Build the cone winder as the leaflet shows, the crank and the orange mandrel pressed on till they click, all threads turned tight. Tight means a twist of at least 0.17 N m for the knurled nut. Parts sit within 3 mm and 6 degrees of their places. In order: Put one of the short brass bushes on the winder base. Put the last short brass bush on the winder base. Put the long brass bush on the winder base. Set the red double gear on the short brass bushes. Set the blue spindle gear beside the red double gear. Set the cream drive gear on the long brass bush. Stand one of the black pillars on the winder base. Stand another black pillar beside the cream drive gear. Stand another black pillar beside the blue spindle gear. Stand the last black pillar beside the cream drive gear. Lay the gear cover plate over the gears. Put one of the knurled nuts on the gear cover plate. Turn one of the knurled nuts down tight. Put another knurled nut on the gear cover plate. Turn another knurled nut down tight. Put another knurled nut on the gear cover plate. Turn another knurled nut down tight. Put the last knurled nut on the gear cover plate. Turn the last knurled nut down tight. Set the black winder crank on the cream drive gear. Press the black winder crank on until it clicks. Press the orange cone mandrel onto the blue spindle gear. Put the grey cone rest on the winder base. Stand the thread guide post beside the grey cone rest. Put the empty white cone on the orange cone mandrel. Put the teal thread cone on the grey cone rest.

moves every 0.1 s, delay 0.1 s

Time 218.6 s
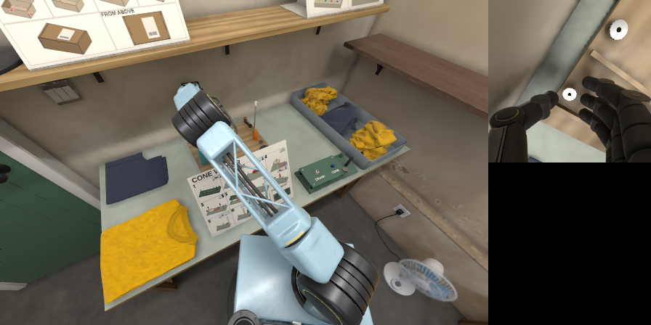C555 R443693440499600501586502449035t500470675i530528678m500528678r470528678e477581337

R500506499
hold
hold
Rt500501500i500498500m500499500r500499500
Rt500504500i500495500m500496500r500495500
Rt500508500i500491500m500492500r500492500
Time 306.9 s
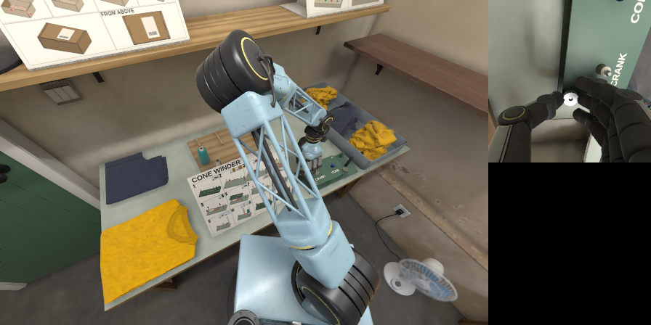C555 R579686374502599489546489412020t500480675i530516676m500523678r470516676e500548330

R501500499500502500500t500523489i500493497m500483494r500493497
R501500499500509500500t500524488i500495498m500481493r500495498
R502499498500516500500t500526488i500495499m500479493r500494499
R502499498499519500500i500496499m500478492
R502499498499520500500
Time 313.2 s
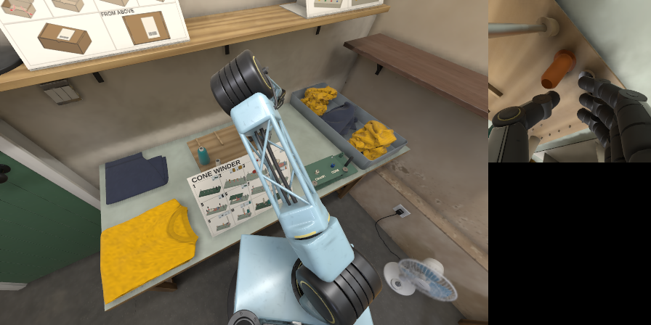C555 R523691425475596488593520468031t500472676i530522676m500526678r470525678e503561344

R489502494i500507503
R493501496i500507503
R497498499
R499493500e498499498
R500488500i500499499
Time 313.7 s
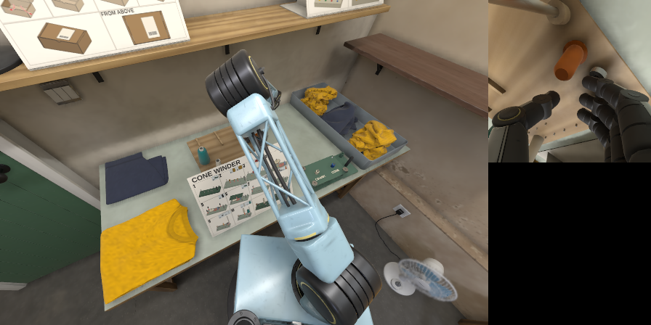C555 R518691423475596487593520468031t500472676i530529680m500526678r470525678e501560342

R500486500i500497498
R501490500i500496498
hold
hold
R501494498500499500500t500499500i500501500m500501500r500502500
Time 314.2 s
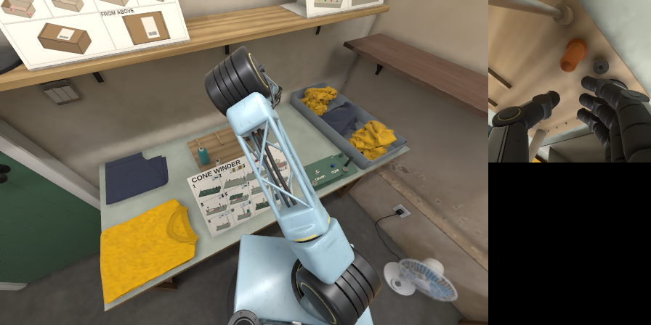C555 R518686423474596487593520468031t500472676i530526678m500526678r470525678e501558340

R504488495500497499500
R506489492501493498500
R508494489502489498500
R511499487502485497500
R512499485503482496500
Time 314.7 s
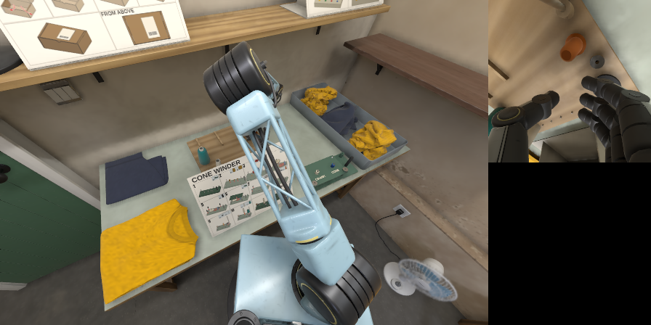C555 R520683420478597486595519477032t500471676i530527678m500527678r470527678e502554337

R513501484503481496500e496492490
R513501485503481497500e496492491
R515504490503481497500
R515506498504481497500
R512507507504481497500
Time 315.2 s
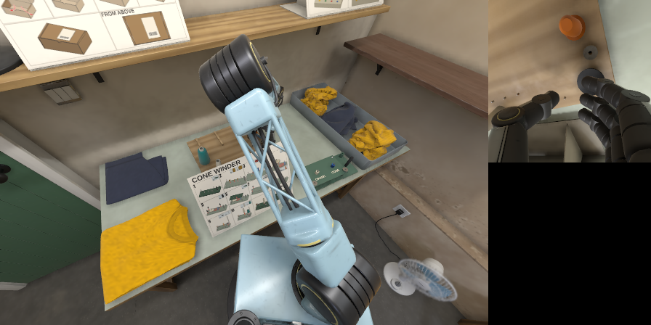C555 R527684413488598486598514511033t500471676i530527678m500527678r470527678e501550333

R507506515504481497500
R503506519504481498500
R501506520505481498500
R501505520505482498500
R500505519505482499500
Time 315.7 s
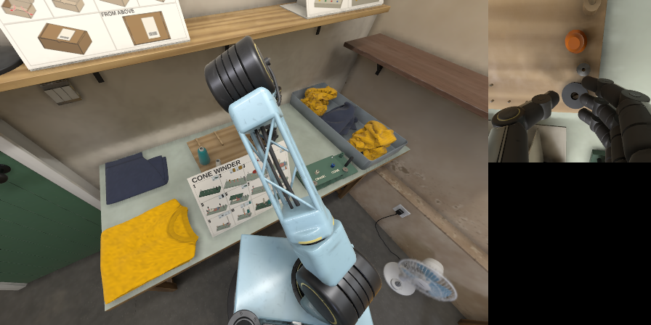C555 R531687420496600491589508545033t500471676i530527678m500527678r470527678e503552336

R501505517505484500500e503504505
R501505514504486500500
R500505510503490500500
R500504508503493500500
R501504505502496500500
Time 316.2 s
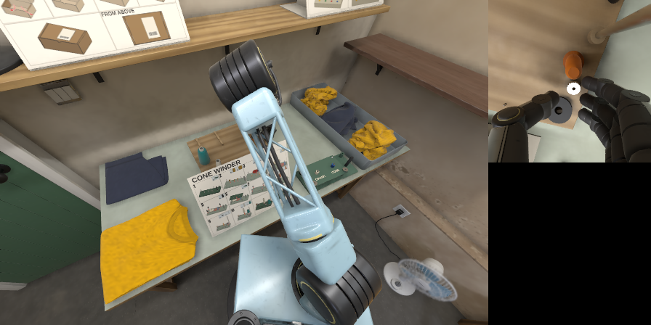C555 R531690428499600497574503567033t500471676i530527678m500527678r470527678e505554339

R500504503
hold
hold
hold
R500500500
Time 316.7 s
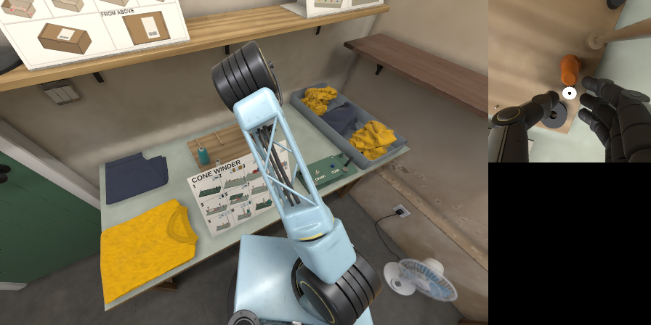C555 R532692430499600499572502570033t500471676i530527678m500527678r470527678e505555341

R500501500
R500504500
R500507500
R500509500501500500500
R500509500
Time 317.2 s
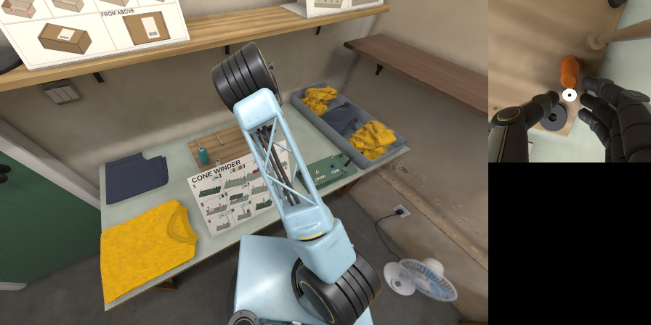C555 R531694430499600499572502570033t500471676i530527678m500527678r470527678e505556341

R501507500
R501504500
hold
Rt500502500i500499500m500499500r500499500
Rt500505500i500496500m500495500r500495500
Rt500505500
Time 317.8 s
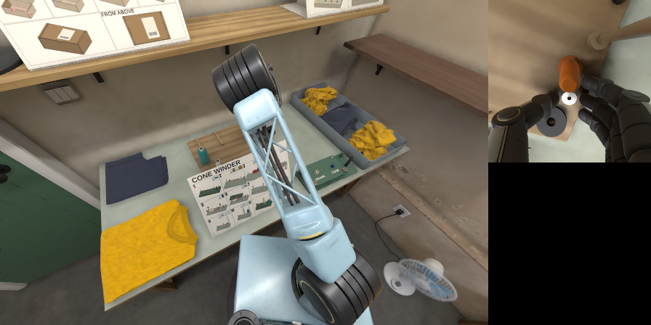C555 R532696430499600500572501570032t500471676i530527678m500526678r470527678e505557342

Rt500505500i500496500m500495500
Rt500505500i500495500m500495500r500495500
hold
Rt500502499i500501500m500499500r500501500
R500501500t500504498i500500499m500498499r500500499
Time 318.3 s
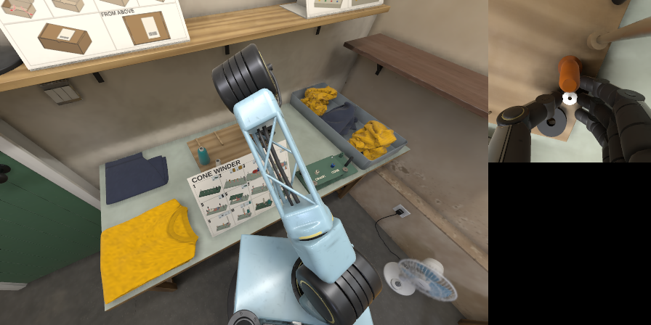C555 R532696430499600500572501570021t500477676i530521678m500521678r470520678e505557342

R500500500
R500497500t500505499i500498500m500496499r500498500
R501494500
R504489499500498501500t500504499m500495499
R508487497500496500500r500499500
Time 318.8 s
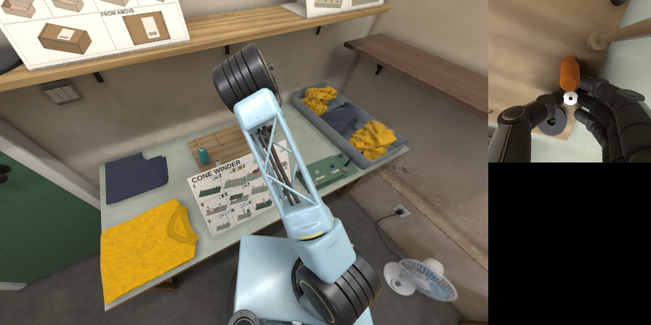C555 R532695430499600500572501570021t500479676i530520677m500522678r470519678e505556341

R512488495500491500500t500504499i500499500m500493498r500499500
R514492494500486500500
R517494494499483500500
R518495493499481500500
R518495493500480500500e515490499
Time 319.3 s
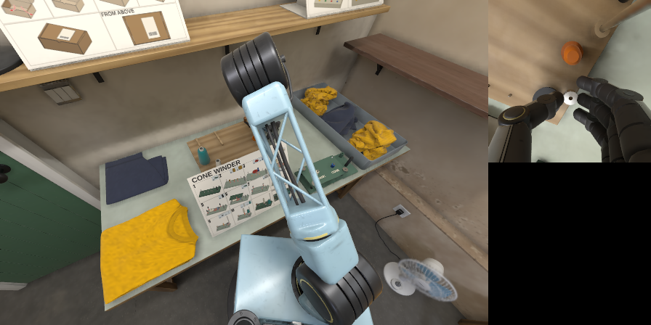C555 R538690427499600499557501582020t500479676i530519678m500522679r470518678e511551340

R518496493500481500500e515491499
R518497492500481500500e516491499
R519496493500481500500e518491499
R519496492500481500500e518491499
R519496493499481500500e518491499
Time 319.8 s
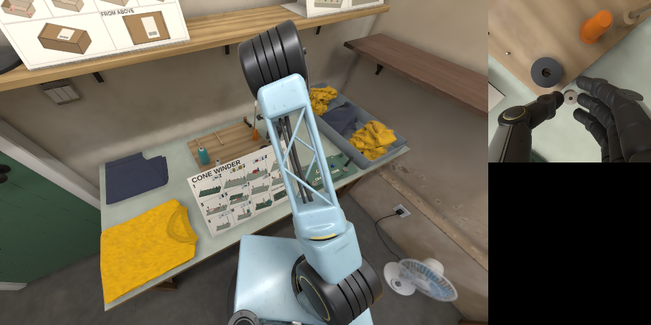C555 R547688423499600499525501597020t500479676i530519678m500522679r470518678e520545339

R519497492499480500500e518492499
R519497493500480500500e517492499
R519497493500481500500
R518497493500481500500
R519498492500481500500
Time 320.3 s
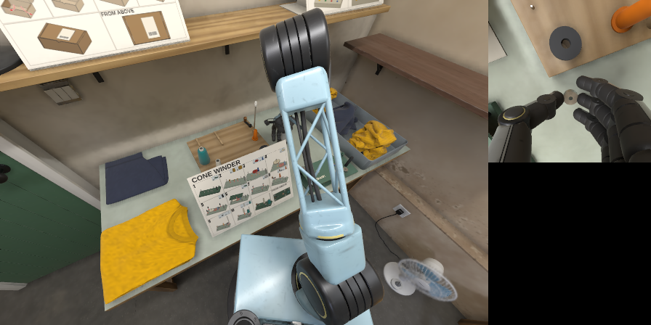C555 R557687420500600499490501599020t500479676i530519678m500522679r470518678e529541339

R519497492500481500500
R519496492500481500500
R518497493500480500500
R518497493500480500500
R518497493500482500500
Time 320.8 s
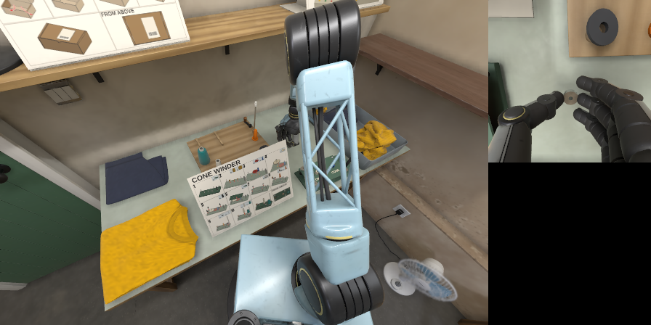C555 R566685416500600499456501590020t500479676i530519678m500522679r470518678e539537337

R511498495499489500500
hold
R500500500
R500500500500500500500
R501500500
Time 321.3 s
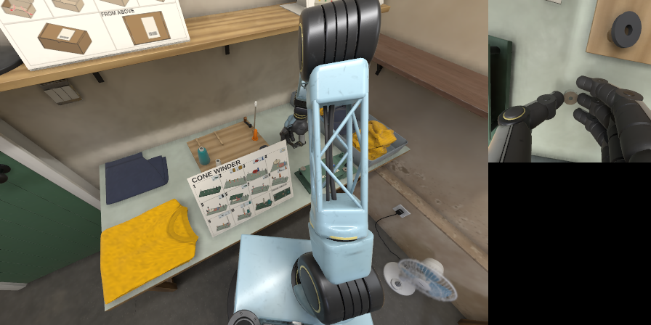C555 R571685414501600498441502581020t500479676i530519678m500522679r470518678e544535336

hold
R501500499500499500500
R508499497501492500500
R515497494501485500500e511496496
R519496493500481500500
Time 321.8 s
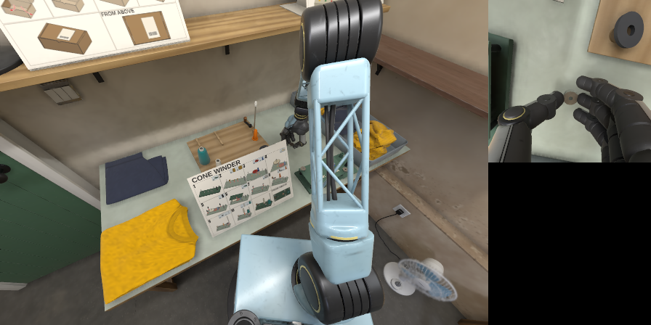C555 R572685413501600499438502578020t500479676i530519678m500522679r470518678e545535336

R518497493500480500500
R518498493500480500500
R519497492500481500500
R519496492500481500500
R519497493500481500500
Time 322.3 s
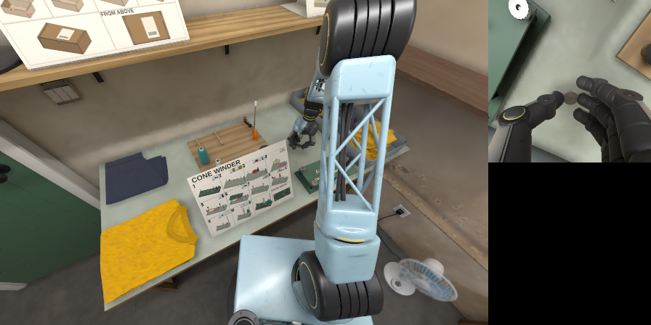C555 R582683409501600499415502552020t500479676i530519678m500522679r470518678e554532333

R519497493500481500500
R519497492500481500500
R518497492500481500500
R519497492500481500500
R518497493500480500500
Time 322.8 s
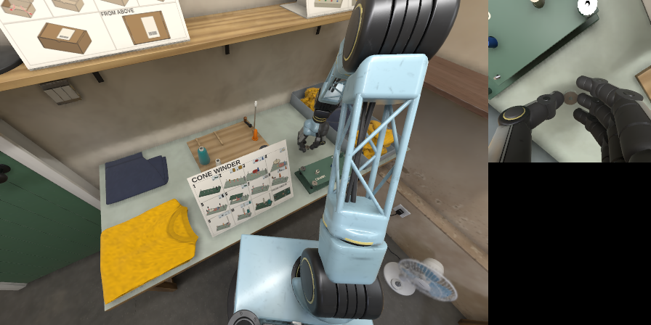C555 R592681405502600500402502519020t500479676i530519678m500522679r470518678e563529330

R519497493500480500500e515497495
R519497493500481500500i500499500m500492498r500499500
R518498493500481500500
R519497492500481500500
R519497492500481500500
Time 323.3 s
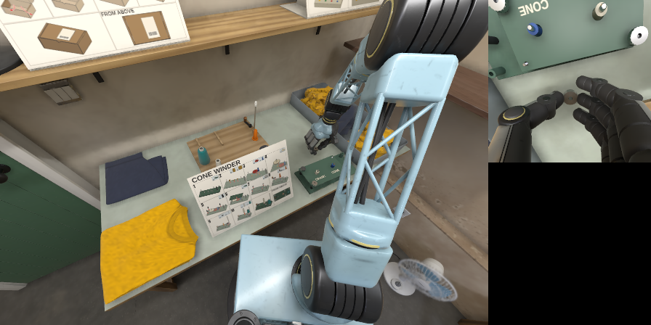C555 R601680402502600500401502484020t500479676i530518678m500522679r470517678e572527327

R519497492500481500500
R519498492500480500500
R519498492500480500500
R518498493500481500500
R518498493500481500500
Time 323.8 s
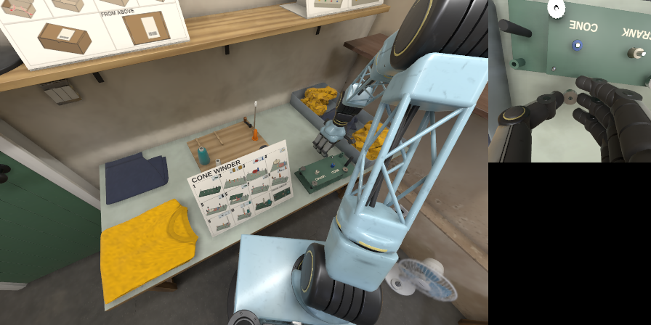C555 R611679397502600501413502450020t500479676i530518678m500522679r470517678e581526322

R519498493500481500500
R516499493500484500500e512500494
R513500495500487500500e510500496
R510502496500490500500e511501497
R509503497500494500500e512502497
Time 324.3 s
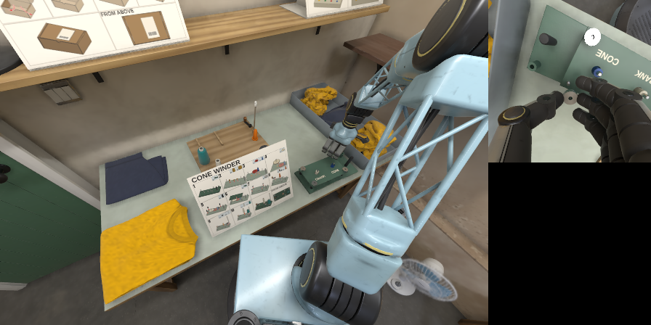C555 R620678394501600501432502426020t500479676i530518678m500522679r470517678e589526319

R506504497e511503498
R502504499500499500500e508502499
hold
hold
hold
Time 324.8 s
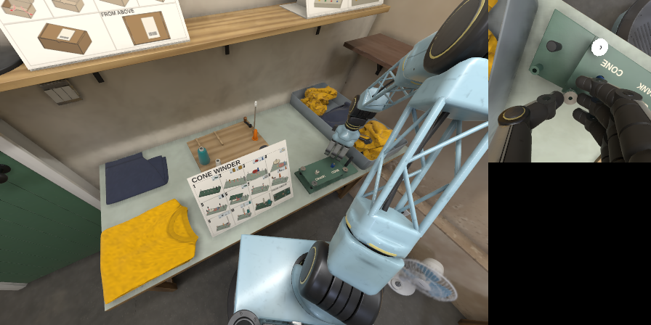C555 R622680393501600501437502422020t500479676i530518678m500522679r470517678e593527318

R500503500
R500506500500501500500
R499507500
R500504500e506502500
R500504500e508502498
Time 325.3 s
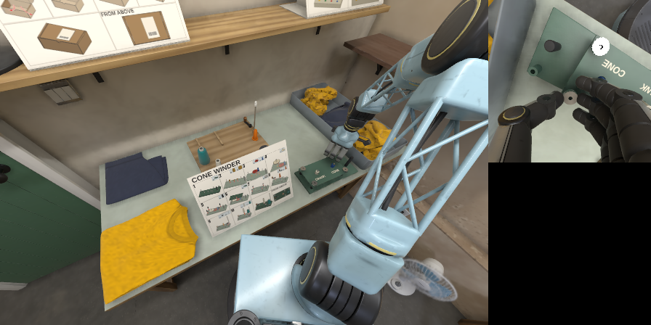C555 R622683393501600501436502423020t500479676i530518678m500522679r470517678e594528319

R501504500e508503499
R499504500e505502500
R499503500
R500503500
R500503500500504500500
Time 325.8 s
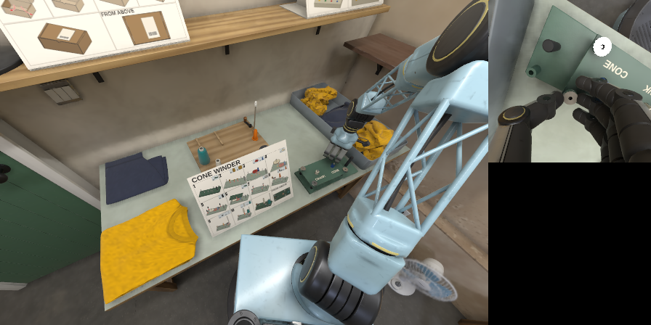C555 R622684393501600501436502423020t500479676i530518678m500522679r470517678e597529319

R501502499500522501500
R501501499499541501500
R501501499498553502500
R500501500499556502500i500501500m500494498
R500501499500556501500e478501511
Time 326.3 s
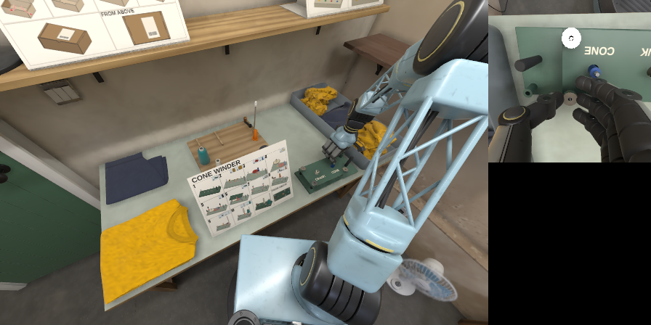C555 R623685393499600500404499473019t500479676i530517677m500521678r470517678e593529322

R500501499500555500500t500503499m500495498
R500501500500554500500m500494498
R500501499500553500500t500504499m500494498
R500501499499552500500t500505499i500499500m500493498
R500501500499552500500
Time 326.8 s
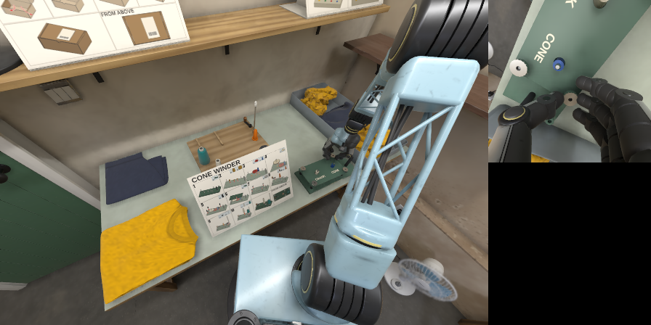C555 R622685392499600502424498565019t500479676i530518677m500521678r470517678e582530327

R500501500500552499500m500492498r500499500e473504512
R499500499500551499500m500493498
R499501500500551499500t500503499i500501500m500494498r500500499
R500501500500552500500t500502499r500501500
R500501500500552500500m500495499r500502500e473509513
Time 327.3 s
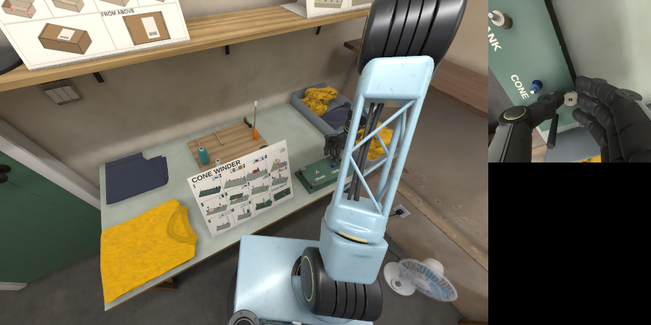C555 R622685392500600502507498600019t500479676i530518677m500521678r470516677e570531332

R499501500500551500500
R499501500499550499500t500505499m500493498r500499500
R500500500499549500500t500506498i500499500
R500501500500549500500m500492498
R500501500500550499500m500493498e473514513
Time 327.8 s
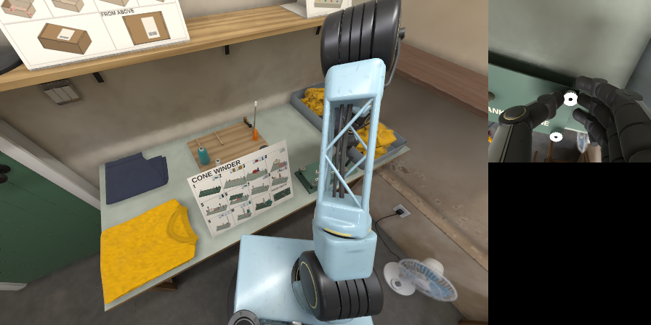C555 R622685392501600501583499556019t500479676i530518677m500521678r470517677e557536338

R500501500500550499500t500505499
R500501501500549500500t500504499m500494498
R501501500500549500500t500503499r500501500e476519514
R501501500500549500500t500502499i500501500
R500501501499549499500m500495499
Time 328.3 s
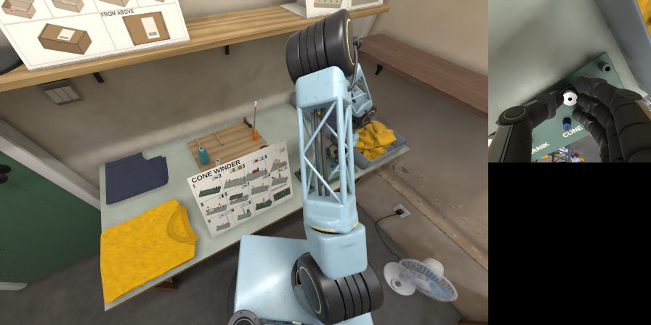C555 R622685393502600500595498470019t500479676i530517677m500521678r470517677e544544345

R501501500500548500500t500503499
R500501500500548500500t500505498m500494498e480521512
R501500500500548500500t500506498i500499500m500493498r500499500
R501501500499547500500
R501501500500547500500t500506498
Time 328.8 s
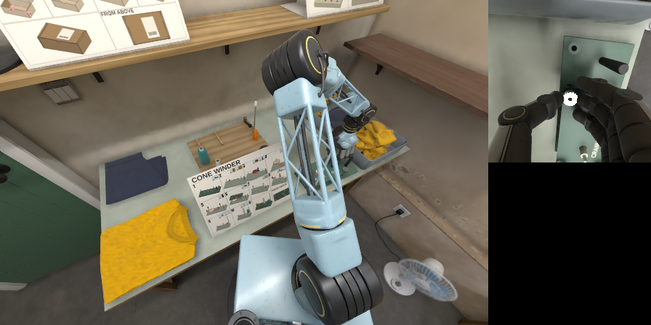C555 R622685393501600498538498408019t500479676i530518677m500521678r470517677e533554351

R501501500500547500500e484521510
R501500500500536500500t500503499m500497499
R501499500500517500500t500499500m500499500
R501498499500504500500i500501500m500501500r500501500
Rt500499500i500502500r500502500
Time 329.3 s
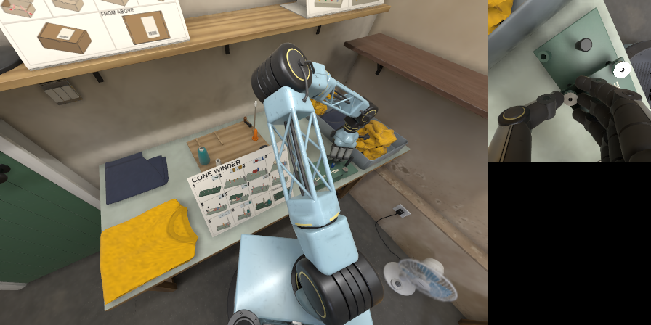C555 R622685393500600499481498402021t500478676i530517677m500522679r470516677e527562355

Rt500499500m500501500
Rt500498500i500503500m500502500r500503500
Rt500496500i500504500m500504500r500504500
Rm500503500
Ri500503501m500501500r500504501
R500499500500497500500
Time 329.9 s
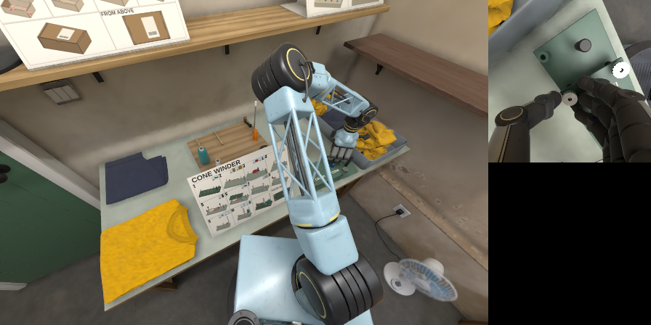C555 R622685393500600498481498402028t500474676i530522677m500525679r470521677e527562355

R499499500500481500500i500502501r500503501
R499499500500464500500i500501500
R499498500500455501500e513481491
R500498500500453501500
R499499500500452500500
